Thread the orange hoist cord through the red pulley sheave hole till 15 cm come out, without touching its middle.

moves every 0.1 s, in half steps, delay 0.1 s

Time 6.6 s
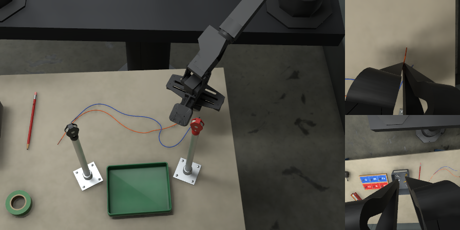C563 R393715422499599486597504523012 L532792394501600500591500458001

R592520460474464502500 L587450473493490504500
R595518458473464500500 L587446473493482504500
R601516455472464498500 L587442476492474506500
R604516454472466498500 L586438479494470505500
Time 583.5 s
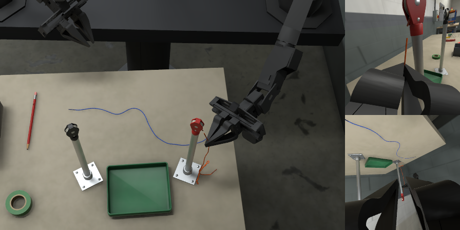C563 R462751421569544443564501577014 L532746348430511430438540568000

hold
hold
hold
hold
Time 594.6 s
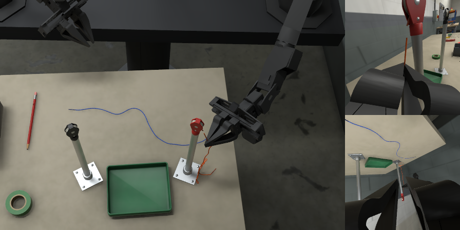C563 R462751421569544443564501577014 L532747348429511430438540568000

hold
L506494495496500505500
L506494495494500505500
L504494495490500507500
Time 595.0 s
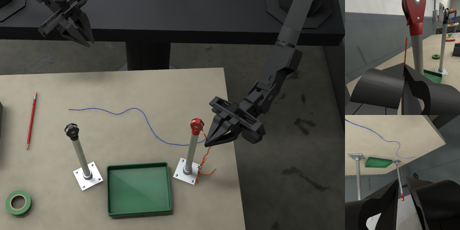C563 R462751421569544443564501577014 L531746348429509430438540568000

L504496495490500507500
L504498495490500507500
L503498496490502507500
L504498498490502507500
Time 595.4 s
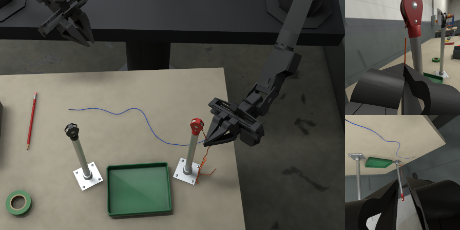C563 R462751421569544443564501577014 L531746348428503431438541567000

L504496498488500508500
L504496495488500508500
L504496495488500508500
L503496496488500508500
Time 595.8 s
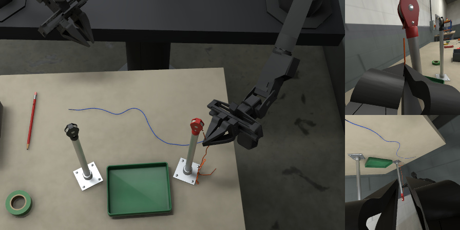C563 R462751421569544443564501577014 L530746348427497432437542565000

L502494495488500508500
hold
hold
hold
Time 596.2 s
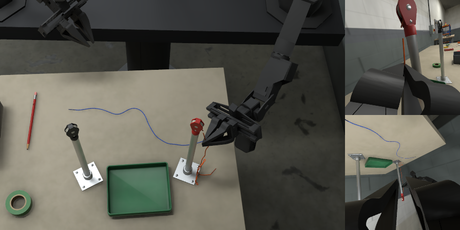C563 R462751421569544443564501577014 L530747348427491432436543564000

L503490496
hold
hold
hold
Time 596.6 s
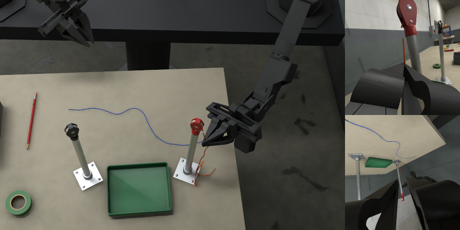C563 R462751421569544443564501577014 L530746348427491432436542564000

hold
hold
hold
hold
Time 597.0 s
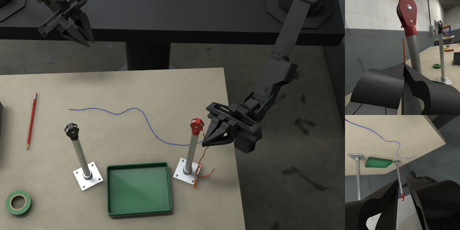C563 R462751421569544443564501577014 L530746348427491432436542564000

hold
hold
hold
hold
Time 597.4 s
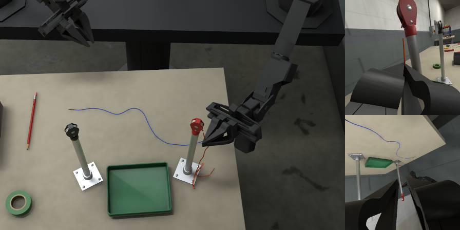C563 R462751421569544443564501577014 L530746348427491432436542564000

hold
hold
hold
hold
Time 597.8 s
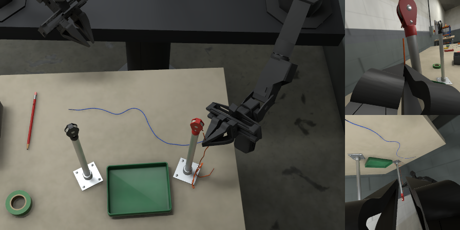C563 R462751421569544443564501577014 L530746348427491432436542564000

hold
hold
hold
hold
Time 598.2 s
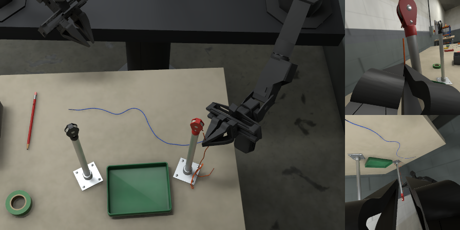C563 R462751421569544443564501577014 L530746348427491432436542564000

hold
hold
hold
hold
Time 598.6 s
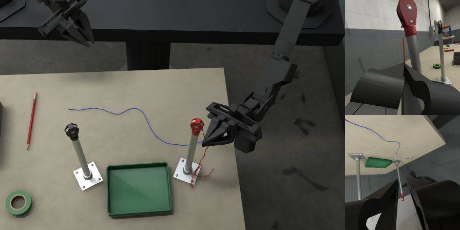C563 R462751421569544443564501577014 L530746348427491432436542564000

hold
hold
hold
hold
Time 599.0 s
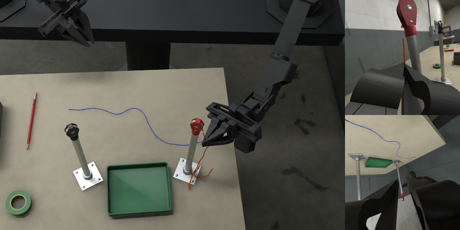C563 R462751421569544443564501577014 L530746348427491432436542564000

hold
hold
hold
hold
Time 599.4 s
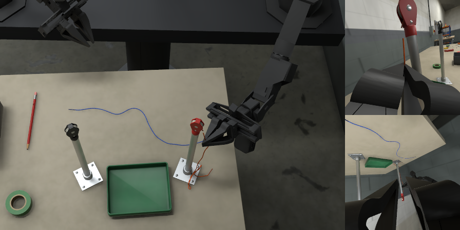C563 R462751421569544443564501577014 L530746348427491432436542564000

hold
hold
hold
hold
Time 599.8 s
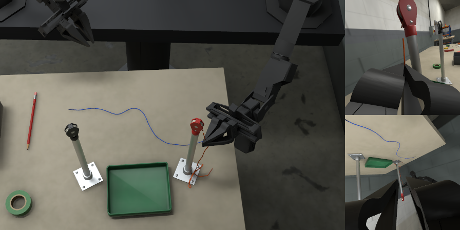C563 R462751421569544443564501577014 L530746348427491432436542564000

hold
hold
hold
hold
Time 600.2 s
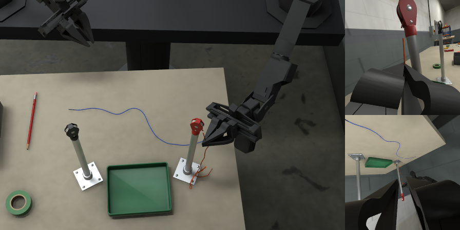C563 R462751421569544443564501577014 L530746348427491432436542564000

hold
hold
hold
hold
